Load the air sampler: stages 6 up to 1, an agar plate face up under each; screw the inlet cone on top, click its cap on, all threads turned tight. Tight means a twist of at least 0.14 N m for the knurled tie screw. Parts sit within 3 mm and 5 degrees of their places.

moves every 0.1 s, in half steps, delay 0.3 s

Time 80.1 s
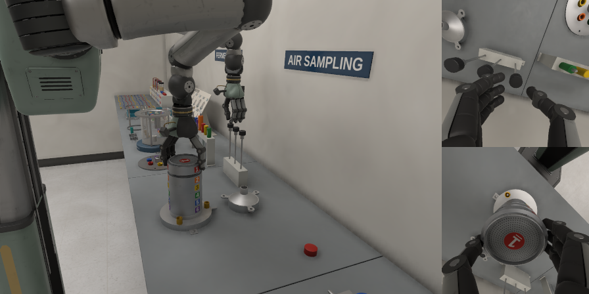C519 R471583457500600500410500544103t500437645i523553647m500558647r477553647e510477405 L513566548500600500446500584037t500529645i523473647m500473646r477473647e442470552

R500500497t500500501i500501500m500501500r500501500
R500500497t500498500i500503500m500503500r500503500
Rt500495500i500510500m500507500r500509500 L499498496
Rt500493499i500512500m500509500r500512500
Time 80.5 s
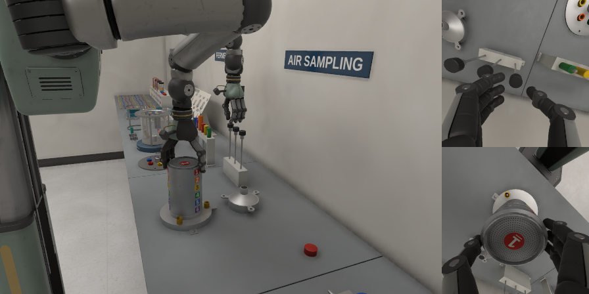C519 R471584457500600500410500544107t500435645i523555647m500560646r477555647e510478406 L513566548500600500446500584037t500529645i523473647m500473646r477473647e442470552

Rt500496500m500506500r500509500
Rt500499500m500501500
hold
R497496497t500501500
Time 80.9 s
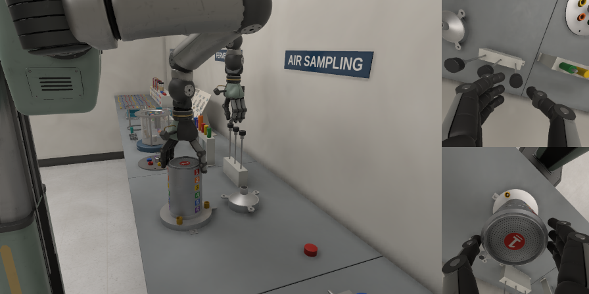C519 R471584457500600500410500544120t500430645i523565647m500568646r477565647e510478406 L513566547500600500446500584037t500529645i523473647m500473646r477473647e442470552

R497484497
R501470499t500503500i500498500m500498500r500498500
R513450501500498500500t500507500i500495500m500494500r500495500
R527432510500496500500t500510500i500492500m500491500r500492500
R547430518500492500500t500511500i500490500m500490500r500490500e497448475
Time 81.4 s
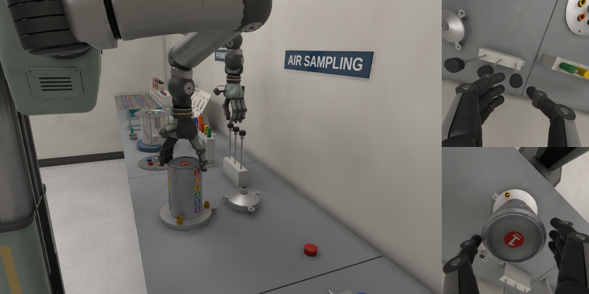C519 R471582457500600500410500544119t500430645i523567647m500567646r477568647e510477405 L513566547500600500446500584037t500529645i523473647m500473646r477473647e442470552

R567436523500490500500t500508500i500489500m500489500r500489500e494452477
R575438526500490500500t500506500i500489500m500489500r500489500e493458482
R574438527500490500500t500505500i500489500m500489500r500489500
R574440527500488500500t500506500i500489500m500489500r500488500
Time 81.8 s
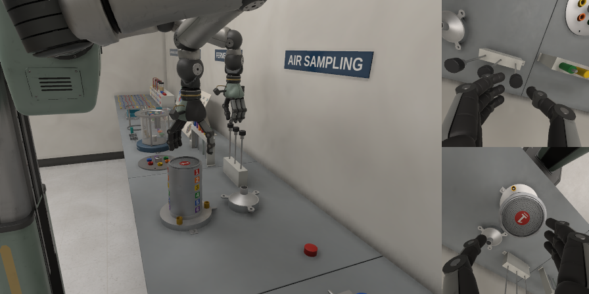C519 R479568460500600500408500540098t500441645i523558647m500557646r477558647e510468401 L513566547500600500446500584037t500529645i523473647m500473646r477473647e442470552

R575442529501488499500t500507500i500488500m500488500r500488500e479448507
R580452530500490497500t500509500i500488500m500488500r500488500e475450517
R584462532500490497500t500509500i500488500m500488500r500488500e480474526
R582488530500490500500t500510500i500495500m500495500r500495500e490502533
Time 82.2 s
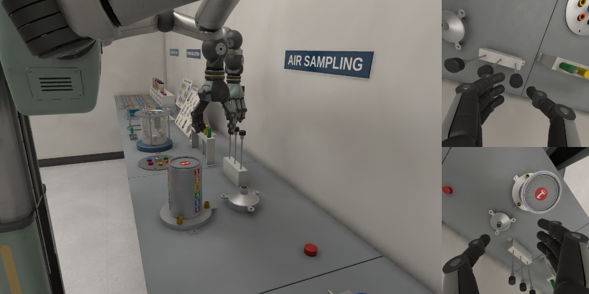C519 R496555467499600500405499532080t500447645i523545647m500544646r477544647e508459398 L513566547500600500446500584037t500529645i523473647m500473646r477473647e442470552

R575514526500490500500t500510500i500495500m500495500r500495500
R551552516t500510500i500496500r500497500
R524584507t500510500r500497500
R507598499t500503500m500498500r500497500
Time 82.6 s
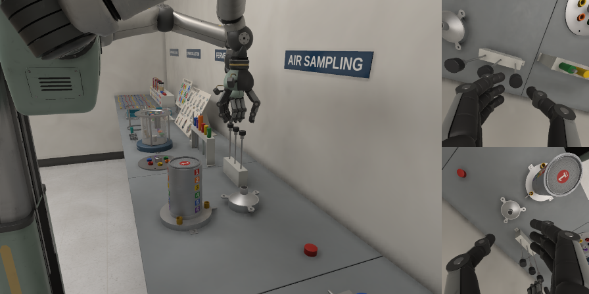C519 R515550474499600500403499524059t500456645i523534647m500533647r477533647e504452403 L513565547500600500446500584037t500529645i523473647m500473646r477473647e442470552

R499600496t500509498i500494499m500494499r500494499
R497598497501498499500t500502500i500500499m500499500r500499500
R497600497t500503500i500499500m500499500r500499500
R500598497i500502500m500503500r500502500
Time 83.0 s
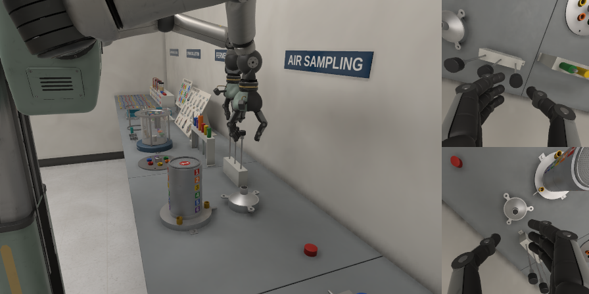C519 R520568476499600500403499523048t500465645i523530647m500530647r477530647e506463409 L513566547500600500446500584037t500529645i523473647m500473646r477473647e442470552

R500598497m500502500r500502500
R500588497i500501500
R499570496
R499544496
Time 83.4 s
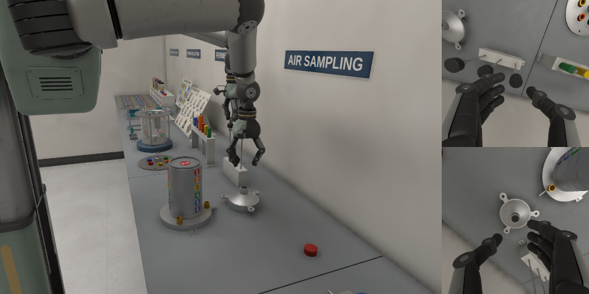C519 R520591476499600500402499522043t500468645i523529646m500529646r477529647e508478412 L513566547500600500446500584037t500529645i523473647m500473646r477473647e442470553

R497524497
R499508499
hold
hold
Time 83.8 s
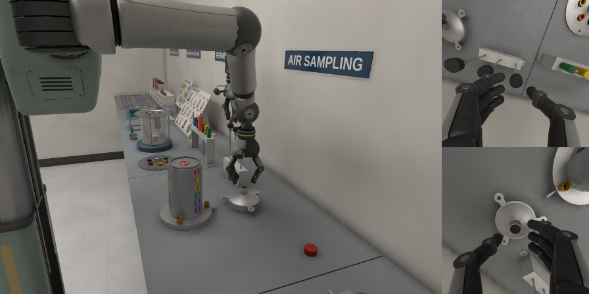C519 R520605476499600500402500522044t500468645i523529646m500530646r477530647e507489415 L513566547500600500446500584037t500529645i523473647m500473646r477473647e442470553

R499508496 L491504497
R499520496 L487510496
R497530494 L489522497
R499536493t500502500i500499500m500499500r500498500 L491528497t500499500i500502500m500502500r500502500
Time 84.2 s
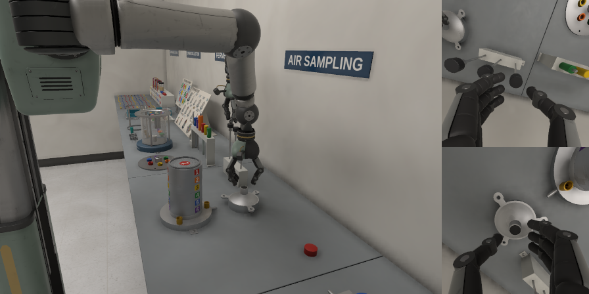C519 R520606476500600500402500522044t500468645i523529646m500530646r477530647e507490416 L513566547500600500446500584037t500529645i523473647m500473646r477473647e442470553

R499528496t500505500i500495500m500495500r500495500 L496522499t500495500i500505500m500505500r500505500
R500514497t500508500i500492500m500492500r500492500 L499512496t500492500i500509500m500508500r500509500
R497506497t500511500i500490500m500489500r500490500 L499504496t500489500i500511500m500510500r500511500
Rt500512500i500489500m500489500r500488500 Lt500497499i500502499m500502499r500502499
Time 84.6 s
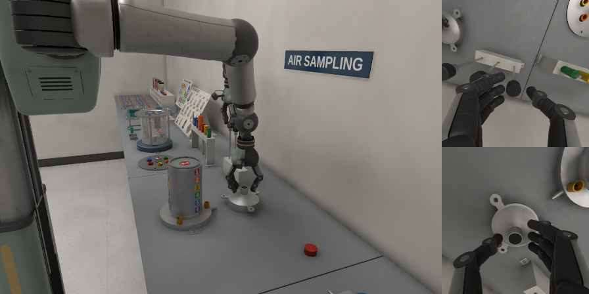C519 R520613475500600500403500522043t500469645i523529646m500529646r477529647e506495416 L511571547500600500446500584036t500528645i523474647m500474646r477474647e441473554

Rt500504499i500499500m500499500r500498500 Lt500489496i500505498m500506498r500505498
Rt500510496i500496498m500496498r500496498 Lt500481492i500508497m500511496r500508497
Rt500519491i500493497m500490496r500493497 Lt500476489i500512496m500515495r500511496
Rt500523489i500490496m500486495r500490496 Lt500480491i500509497m500516495
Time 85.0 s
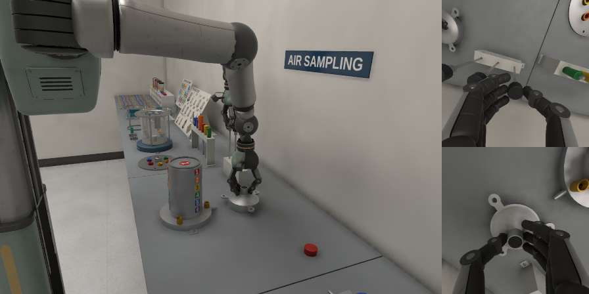C519 R520614475500600500402500522024t500478645i523518646m500520647r477518647e506497417 L511572547500600500446500584024t500521645i523482646m500480647r477482646e442474554

Rm500484495 Lt500481491i500507498m500522493r500507498
Rt500520491i500493498m500480494r500493498 Lt500484493
Rt500518492m500478493 Li500501500r500502501
Rm500477493 Lt500486495r500500501
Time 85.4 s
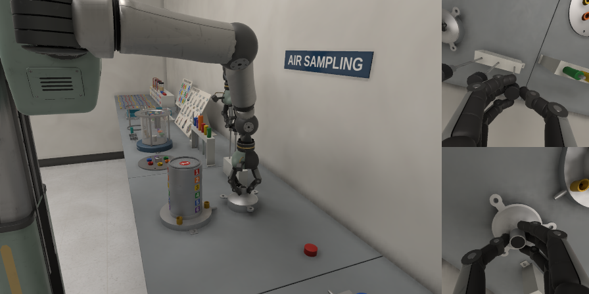C519 R520614476499600500402499522022t500484643i523511643m500524647r477511643e506497417 L511572547500600500446500584020t500514643i523493643m500476647r477492642e442474554

Rm500476493 Lt500487495i500499501m500522494r500499501
L496496499t500488495i500498501m500519495r500498500
Rt500516494i500500501m500477493 Lt500490496m500517496r500498501
Lt500491497i500497501m500516496r500497501
Rt500515494r500501501 Lt500492497
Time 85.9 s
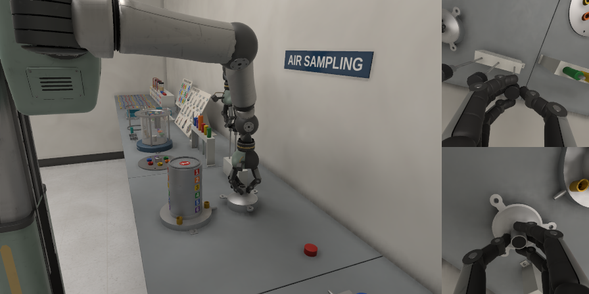C519 R520614476499600500402499522022t500485643i523506642m500524647r477506642e506496417 L511572547500600500446501584021t500515644i523495642m500476647r477495643e441474554

Lt500493497i500497501r500497501
R497490497t500513495i500501501m500480494r500502501 Lt500493497
R497476497t500512495i500502501m500482495 Lt500494497i500498501m500516495
R497452497500502497500t500511496m500479494r500502501e504464499
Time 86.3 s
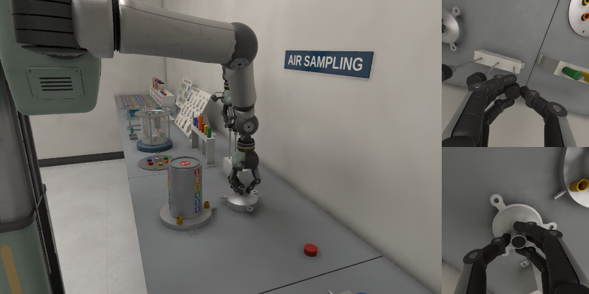C519 R520614476499600500402499522022t500485644i523506643m500524647r477506642e506497417 L511572548500600500446500584021t500516644i523492643m500477648r477492644e441474554

R494424494501504499500t500510497 Lt500491497m500516495
R489404492500508500500t500509497 Lt500490496i500501500r500501500
R480398489500512500500i500501501m500483495 Lt500489496m500516495
R473396488500514500500t500509497i500502501m500485496r500501501
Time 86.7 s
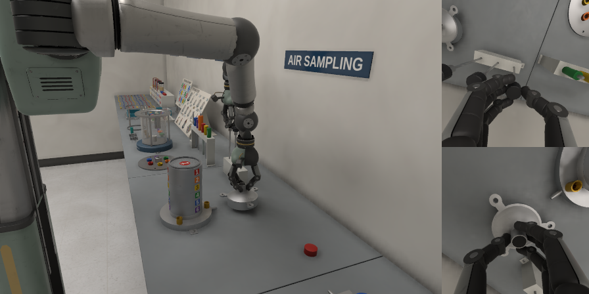C519 R520610476500600500403500523022t500485644i523507643m500525648r477507643e507492416 L511572548500600500446500584021t500518645i523490644m500478647r477490644e441474554

R472398486499516501500t500508497i500502501r500502501
R473398488499516501500t500507498e498440479
R473396488500516500500t500506498i500502501m500486496r500502501e496440479 L499498499
R464404485501516501500e495448476 Lt500490497
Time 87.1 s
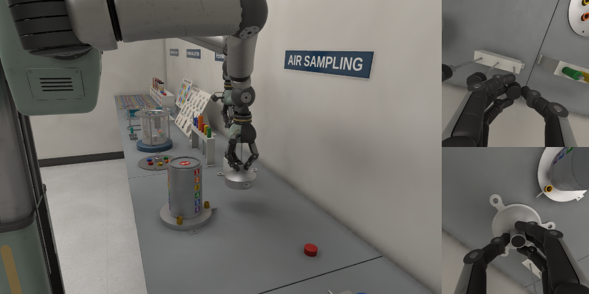C519 R516588474501600500405501530023t500483645i523508644m500524648r477508644e509478409 L511572548500600500446500584021t500518645i523491644m500479647r477491644e441474554

R450418479500516503500t500506498e495456473
R437440472499516501500t500505498i500502500m500487496r500501500e497468477
R428468468500514500500r500502500e500482480 Lt500491497r500499500
R423486467500514500500t500505498e498482484 Lt500492497i500499500m500514496
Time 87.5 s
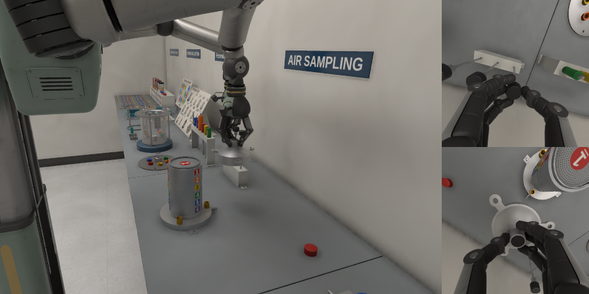C519 R510567472501600500409500542023t500483645i523510645m500523648r477510645e509465403 L511572548500600500446500584021t500517645i523491644m500479647r477491644e441474554

R419494466500514503500m500485495r500501500e491474494
R418494467500512503500t500508497i500499500r500499500
R416496466500512500500t500509497m500485495 Lt500493497m500515495
R425498468500512500500t500510497
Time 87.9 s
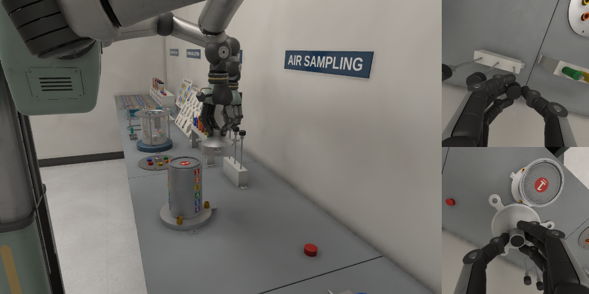C519 R495559465501600500415501552023t500482645i523512645m500522648r477512645e508459398 L511572548500600500446500584021t500518645i523491644m500478647r477491644e441474554

R437500472501512501500i500498500m500485495r500498500 Lt500492497
R456504479
R476508488499502501500 Lt500490497m500515495
R490508496t500508497i500501500m500487496r500501500 Li500501500
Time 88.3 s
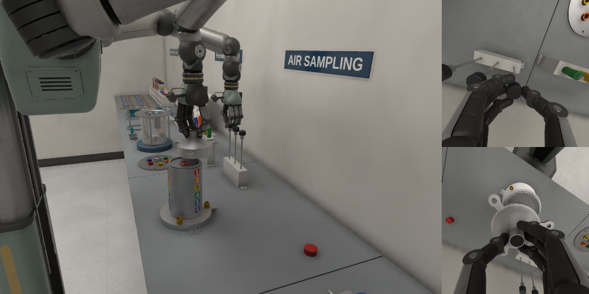C519 R478558458501600500420500560023t500481645i523511645m500522648r477511645e507457398 L511572548500600500446500584021t500518645i523490644m500479647r477490644e442474554

Lm500516495
Rt500507498m500488496
Rt500506498i500501500r500501500
Lt500492497i500499500m500515495
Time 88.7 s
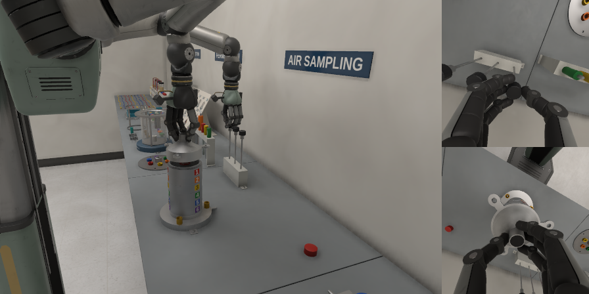C519 R471560456500600500422500562023t500481646i523510645m500522648r477510645e508459400 L511572548500600500446500584021t500518645i523490644m500479647r477490644e442474554

Rm500487496
hold
hold
R499506496503502500500t500508497m500486495e503502494
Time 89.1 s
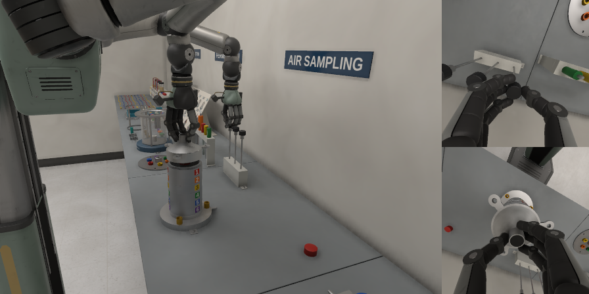C519 R471560456500600500422500562023t500481646i523511645m500522648r477511645e508459400 L511572548500600500446500584021t500518645i523491644m500479647r477490644e442474554

R500514494504502501500e506512491
R500518494e508516491
R499520496503500503500t500506498m500490497e506514494
R497514497t500502499m500497499e503514500
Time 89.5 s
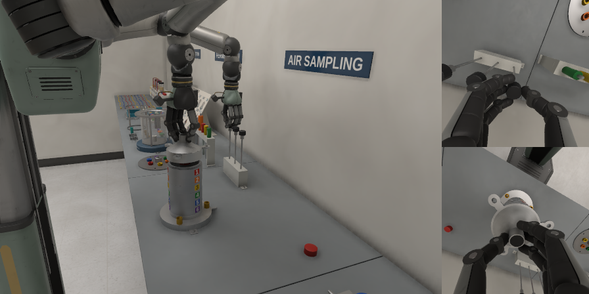C519 R472561456500600500422500563023t500481646i523511645m500522648r477511645e508459399 L511572548500600500446500584021t500518645i523490644m500479647r477490644e442474554

R499506499t500499500m500501500
R499500499501500499500i500501500r500501500
Rt500499500i500502500m500501500r500502500
Rt500499500
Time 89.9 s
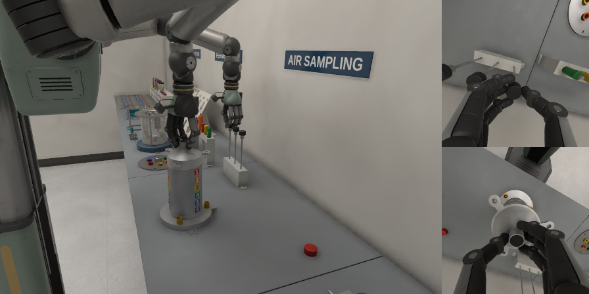C519 R472566455498600502423497563024t500481646i523511645m500522648r477511645e509462398 L511572548500600500446500584021t500518645i523490644m500479647r477490644e442474554

Rt500497500i500504500m500503500r500504500
Rt500494500i500509501m500505500r500509501
Rt500492499i500512501m500507499r500513501
Rt500492499i500512501m500506499r500513501
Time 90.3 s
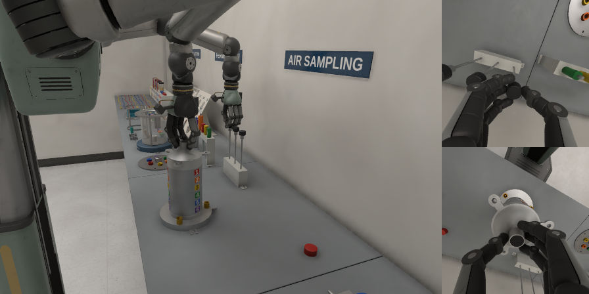C519 R472566456499600503423497563027t500479646i523513645m500524648r477513645e509463398 L511572548500600500446500584021t500518645i523490644m500479647r477490644e442474554

Ri500509501m500503499
Rm500500499
Rm500498500 L497494497t500493498m500513496
R497486497 L497482497t500494498i500499501r500499501
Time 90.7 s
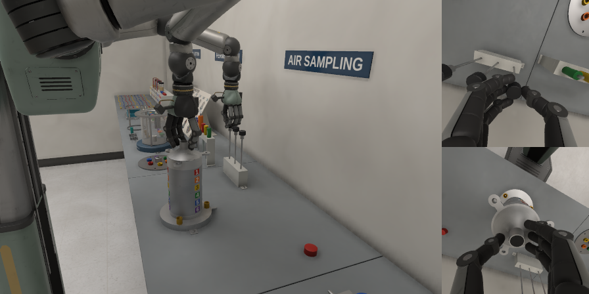C519 R472566456499600503423497563041t500472645i523525646m500530647r477526646e509463398 L511572548500600500446500584021t500518645i523490644m500479647r477490644e442474554

R499472496m500499500 L500464497t500495498m500512496r500498501
R506460489 L500434497
R514456474500498500500 L497410494i500499500
R528468452500494500500 L493404479500496500500e494442486
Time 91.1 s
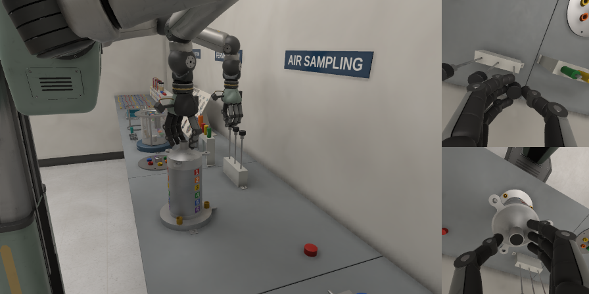C519 R472564456499600503422497563042t500469645i523528647m500529647r477528646e509462398 L511570548500600500446500584022t500518645i523490645m500479647r477490645e441473554

R543488430499490499500 L484412459501490501500e491432480
R554498419499490499500 L477426435501484501500t500495498m500511497e488436480
R557498416499490499500 L469440417500480500500r500499500e487448485
R556500414497488500500 L465446410500478500500e487450482
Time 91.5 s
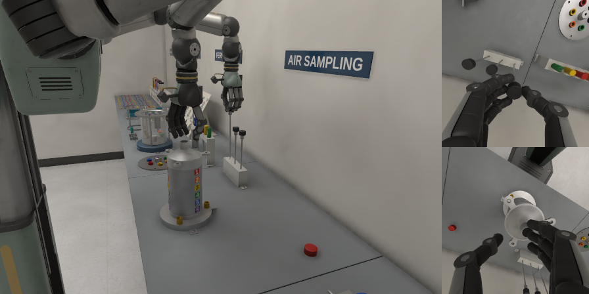C519 R476557449499600502421498561042t500469645i523529647m500529647r477528646e509457389 L510552545500600500444500583022t500519645i523489645m500479647r477489645e439464553

R553500417497488500500 L462446410500478500500e491452477
R554498419499490499500 L462446413499478501500e493450473
R554498419499490499500 L464446411499478501500e495456473
R554498419497488497500 L465446410500478500500e495456468
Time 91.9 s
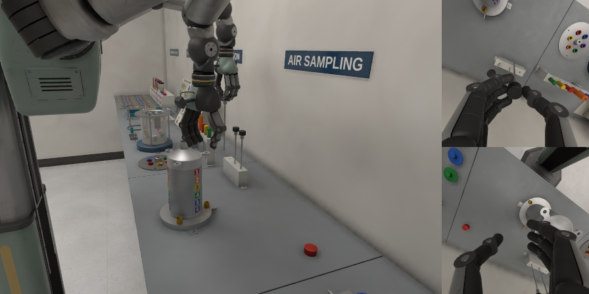C519 R489557430499600501415498553042t500469645i523529647m500529647r477528646e509458367 L503539528500600501432500574022t500519645i523489645m500480647r477488645e435450550

R553498420497488497500 L464448411500478500500e494454463
R546498430499490499500 L464448414499478501500e495458465
R538498442499492499500 L465446413499478501500m500511497e494452458
R525500463 L465446413499478501500e495456456
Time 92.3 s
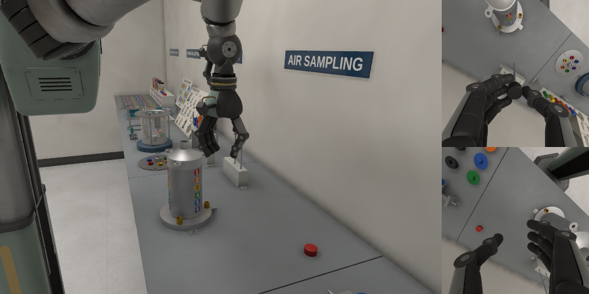C519 R501557413499600501411499546042t500469645i523529647m500529647r477528646e504460345 L496527508500600501421500561022t500519645i523489645m500480647r477488645e432440544

R510498482499498499500 L464446414500478500500e498468462
R503498494 L464450414499478499500e504476465
L462452413497478500500e507478462
L462462410499484501500e512480456
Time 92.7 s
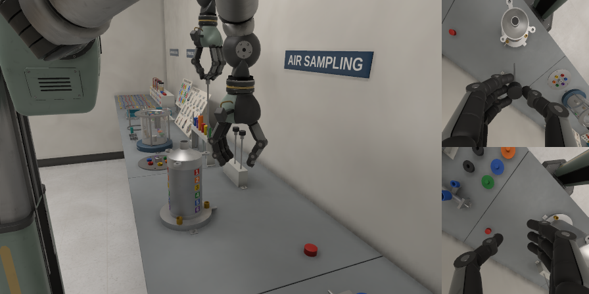C519 R509557402500600500409499542042t500469645i523529647m500529647r477528646e499463333 L488516488500600501412499547022t500519645i523489645m500480647r477488645e430429535

L461472406500490500500e518484453
L459484401500494500500e525490452
L461496403e528494449
L462502410e526496450
